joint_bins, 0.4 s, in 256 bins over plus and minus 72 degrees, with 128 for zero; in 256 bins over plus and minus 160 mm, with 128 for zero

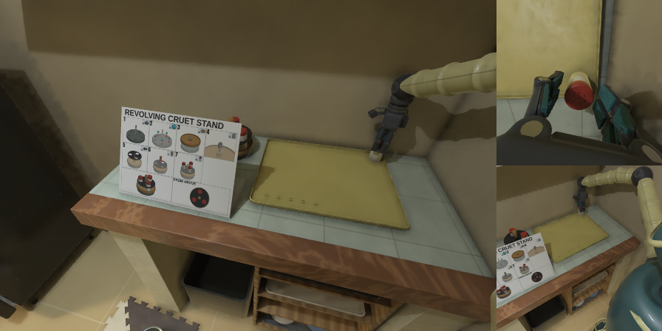R joints 131 44 13 72 -43 -63 -56, 819 -633 82, 1 0 -100, 78 -62 0, 64. Torso joints 596. Base. Camera 135 -12 595, 76 -10 -64, -12 -99 0

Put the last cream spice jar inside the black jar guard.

128 128 128 128 128 128 128 72 128 128 128 128
